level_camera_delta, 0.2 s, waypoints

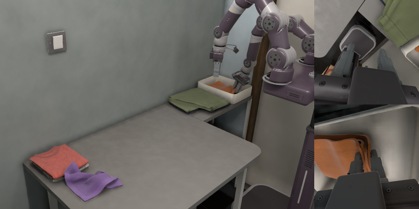R 547 846 2040, -23 94 26, 63 35 -69, 19. L 339 608 1699, 0 100 0, 26 0 97, 49. Base. Camera 1667, 1 43 90, 100 -2 0

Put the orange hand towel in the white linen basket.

R500500500499499499514 L500500500 B500500500
